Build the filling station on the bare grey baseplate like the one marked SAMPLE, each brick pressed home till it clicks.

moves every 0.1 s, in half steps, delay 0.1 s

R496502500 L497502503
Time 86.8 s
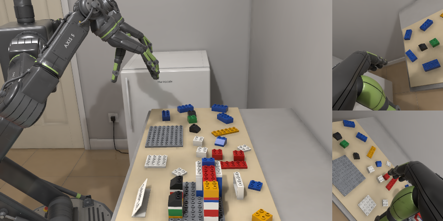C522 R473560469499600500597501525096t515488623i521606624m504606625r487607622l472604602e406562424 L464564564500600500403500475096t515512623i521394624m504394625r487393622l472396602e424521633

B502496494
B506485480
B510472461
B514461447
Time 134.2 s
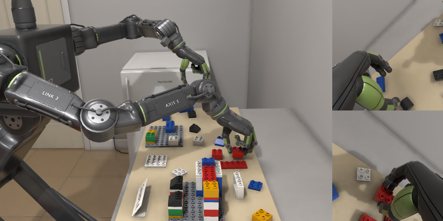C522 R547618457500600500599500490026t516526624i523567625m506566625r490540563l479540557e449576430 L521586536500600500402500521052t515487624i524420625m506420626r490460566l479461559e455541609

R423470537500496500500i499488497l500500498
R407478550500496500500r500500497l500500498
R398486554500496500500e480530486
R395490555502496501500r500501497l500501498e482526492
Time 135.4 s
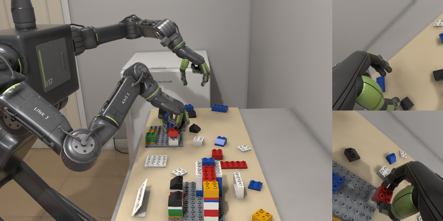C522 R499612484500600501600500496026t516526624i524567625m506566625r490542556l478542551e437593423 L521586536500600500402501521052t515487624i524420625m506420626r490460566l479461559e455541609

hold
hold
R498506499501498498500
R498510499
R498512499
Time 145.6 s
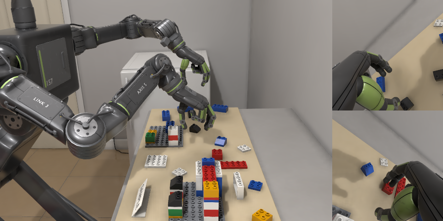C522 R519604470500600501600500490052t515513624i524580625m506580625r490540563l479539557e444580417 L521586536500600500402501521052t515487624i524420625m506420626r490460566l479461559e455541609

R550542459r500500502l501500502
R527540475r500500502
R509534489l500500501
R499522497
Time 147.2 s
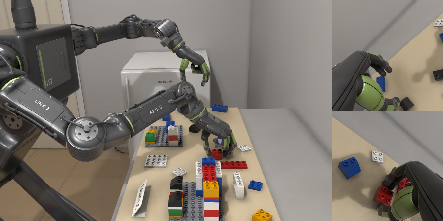C522 R532622460500600500599500488033t515522624i524570626m506571625r490540566l478539560e443583419 L520586536500600500402501521052t515487624i524420625m506420626r490460566l479461559e455541609

Rt500499500i500499500m500496500
Rt500499500m500496501
Rt500506499i499496499m500499500
R496498498t501517496i499491498m500496498r500500498l501501498
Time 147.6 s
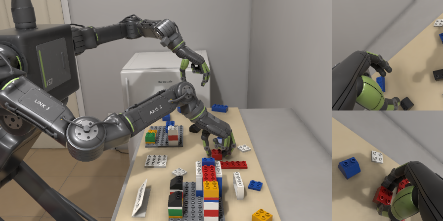C522 R532621460500600500599500488030t515522625i524567626m506567626r490540566l478539560e443583419 L521586536500600500402501521052t515487624i524420625m506420626r490460566l479461559e455541609

R496486500t502526493i498487497m500492496r500500497
R493472501t503527492i498486496m499489495l501501497
R486454507i498485495m499488495r500500497
R473442516r500500497l500500498
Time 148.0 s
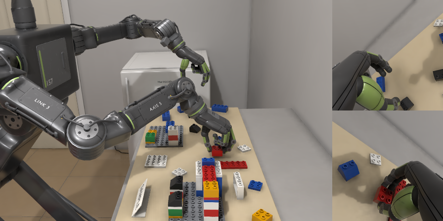C522 R532617460500600500599500488026t514525624i524566626m506567625r490540563l479540557e443582419 L521586536500600500402500521052t515487624i524420625m506420626r490460566l479461559e455541609

R449438538l500500498e513482506
R429446558r500500497l500500498e509490509
R417462570500498500500
R413474574t504527491m500489496r500501497l500501498
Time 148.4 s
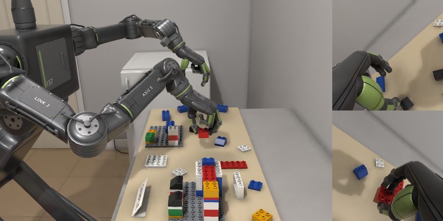C522 R521605470501600500599499488026t514525624i524565625m506566625r490540560l479540555e444580418 L520586536500600500402500521052t515487624i524420625m506420626r490460566l479461559e455541609

R410486575499498502500
R409492577499498502500e508502530
R409498579m499489496r500501498l500501498e519474520
R407506578501496503500e526456516
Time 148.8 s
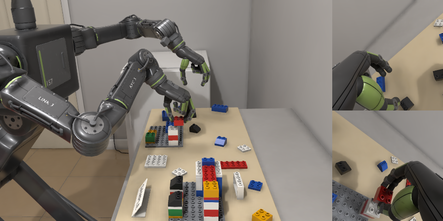C522 R502602486501600500599499489026t514525624i525565625m507567625r490541558l478541553e445582424 L521586536500600500402501521052t515487624i524420625m506420626r490460566l479461559e455541609

R408518576e524464524
R415530571r499501499e516486538
R435546556e502512534
R456556537e492526523
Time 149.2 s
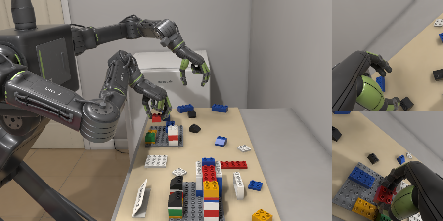C522 R485606502501600500600499491026t514525624i525565626m506567625r490542556l478542551e449575429 L520586536500600500402500521052t515487624i524420625m506420626r490460566l479461559e455541609

R477554516
R489542504
R496522498
R496508498
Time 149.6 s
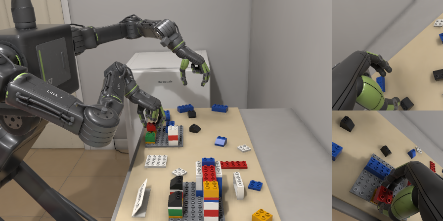C522 R481616505500600500600500491026t514525624i525565626m506567625r490542556l478542551e447581433 L521586536500600500402500521052t515487624i524420625m506420626r490460566l479461559e456541609

hold
hold
R498500499503502499500
R501502498503504497500t505526492r500501500
R499506497503504497500
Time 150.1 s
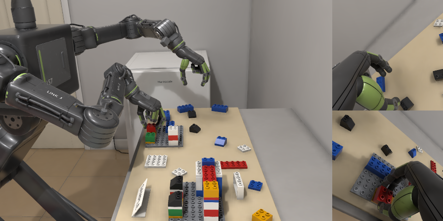C522 R481617505500600501600500490026t514525624i525565626m506567625r490542556l478542551e447581433 L520586536500600500402501521052t515487624i524420625m506420626r490460566l479461559e455541609

R496508498
R496506498
hold
hold
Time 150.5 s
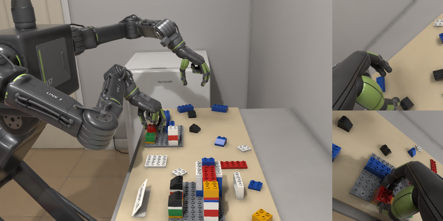C522 R481617505502600502599499488026t515525624i525565626m506566625r490543556l478542551e447582432 L520586536500600500402501521052t515487624i524420625m506420626r490460566l479461559e455541609

R496504500500498500500
hold
R496502500500498500500
hold
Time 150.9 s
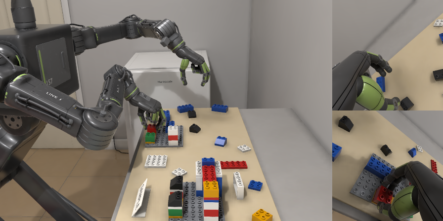C522 R481618505501600502599499489026t515525624i525565626m506566625r490543556l478542551e446582432 L520586536500600500402501521052t515487624i524420625m506420626r490460566l479461559e455541609

hold
R496508500t505532488i497482494m499486494
R496512500t505534487i497481494
R496516500m499485494
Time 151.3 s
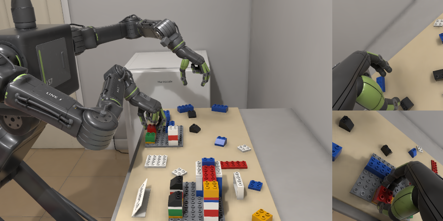C522 R481618505502600502599499490025t515525624i524565625m506566625r490543556l478542551e446582432 L521586536500600500402501521052t515487624i524420625m506420626r490460566l479461559e455541609

R496520498i497481493
R496520498
R496524500
hold
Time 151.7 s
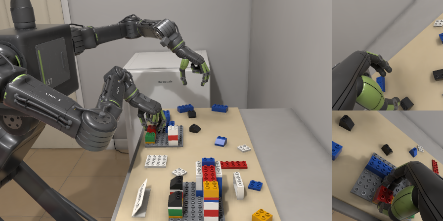C522 R481619505502600503599498490025t515525624i525565625m506566625r490543556l478542551e446583432 L520586536501600500402501521052t515487624i524420625m506420626r490460566l479461559e455541609

Rt504534487i497482494
hold
hold
R496512498t502518496i498491498m500493498
R495504497t501500500i501500500m500499500 L499502497
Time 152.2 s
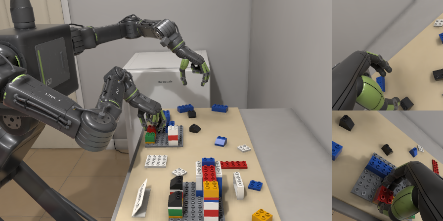C522 R481619505502600503599498490025t514525624i524565625m506566624r490543556l478542551e446583432 L520586536500600500402501521052t515487624i524420625m506420626r490460566l479461559e456541609

R496502498t500498500i500502500m500502500 L497512492500490500500
R496498498t500496500i500504500m500504500 L494522484500478500500
R495482496t500491500i500511500m500511500r500499502l500499501 L491532472500464500500
R496462489t501478499i499523499m500524500r500498504l500500503 L491536463500450500500e557506434
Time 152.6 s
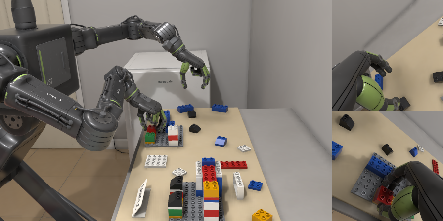C522 R481618505501600502599499490032t514522624i524568626m506569625r490543556l478542551e446583432 L520590534500600499401500510052t515487624i524420625m506420626r490460566l479461559e457541607

R498446466t501476500i499526500m500525501r500499503l500499504e510470474 L491540456502440501500e565506416
R500438438498502499500t500483500r500499506e511448443 L492538455501434498500
R503440413l501498505e505428417 L490540454500434500500
R503452398499504502500r500499505l501498503e492426397 L490538454500434500500
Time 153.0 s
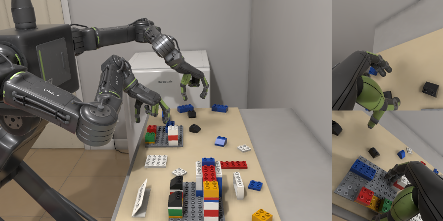C522 R482606496502600502599498489082t515498624i524595626m506595626r490541562l478541555e448576426 L519598525500600500406500466052t515487624i524420625m506420626r490460566l479461559e469543593

R500460390499504502500l501499503e473448397 L490540454500434500500
R498464389499504502500r500500502e456468398 L490542456500436500500e534526392
R496468388497504501500l500500501e446474402 L492542461500442500500e528510401
R493472387498504499500 L493538468500452500500e518504414
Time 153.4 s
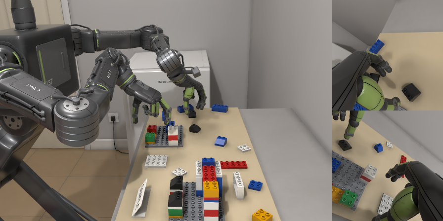C522 R483597473501600502599500486083t514497624i524596626m506596626r490540565l479539559e443564404 L518607515500600500432500427052t515487624i524420625m506420626r490460566l479461559e478547573

R490474388498504499500 L495532478501466498500e510506434
R487476389497504501500 L494530489500480500500
R487478389497504501500 L495520496500490500500
R487478389498504499500
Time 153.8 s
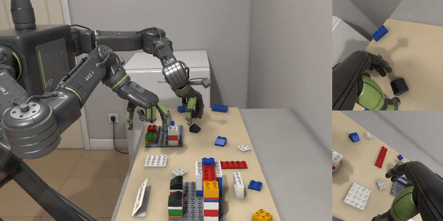C522 R481591448501600501599499483083t514497624i524596626m506596626r490540566l478539559e428559385 L518614511500600500450500413052t515487624i524420625m506420626r490460566l479461559e480548561

R483480389499506502500
R480480390499506502500
R482482401
R482486419498502499500
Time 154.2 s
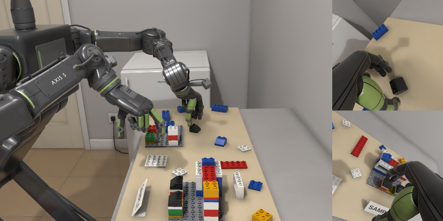C522 R478587424500600501598500479083t514497624i523596626m506596626r490540566l478539559e407555371 L518614511500600501451500413052t515487624i524420625m506420626r490460566l479461559e480549560

R486494445498502499500
R492502465
R496504485499502502500
hold
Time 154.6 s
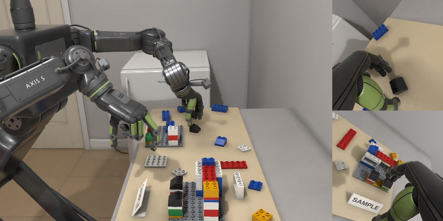C522 R475586412500600500598500479083t514497624i523596626m506596626r490540566l478539559e393552367 L518614511500600500451500413052t515487624i524420625m506420626r490460566l479461559e480549560

hold
hold
hold
R497500505
R499500506
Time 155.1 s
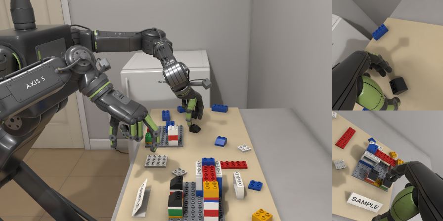C522 R475586412500600500598500478083t514497624i523596626m506596626r490540566l478539559e393552367 L518614511500600501451500413052t515487624i524420625m506420626r490460566l479461559e480549560

hold
R498500504
hold
hold
L499522506498502499500t500495500i500505500m500505500
